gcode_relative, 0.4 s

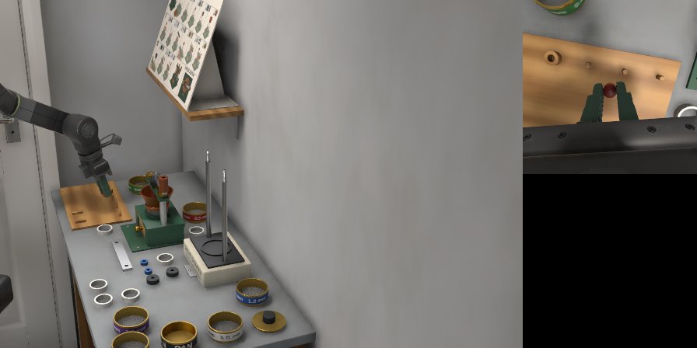R 443 -300 61, 20 -17 -97, -66 -75 0, 17. Base. Camera -1303 -1129 989, 89 18 -42, 21 -98 2

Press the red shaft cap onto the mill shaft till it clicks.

G91 G1 X-31.8 Y-60.1 Z53.0 A0.0 B0.0 C0.0 S0.4
